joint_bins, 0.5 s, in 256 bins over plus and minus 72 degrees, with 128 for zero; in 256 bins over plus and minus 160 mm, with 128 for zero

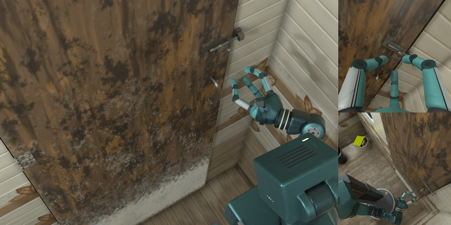R joints -40 22 123 90 -90 55, 271 448 1301, 0 100 0, 100 0 0, 41, tips 0 -28 152, 25 15 152, -24 14 153. Torso joints 776. Camera -320 -106 2506, 25 41 -87, 86 -52 0

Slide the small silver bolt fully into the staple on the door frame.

done
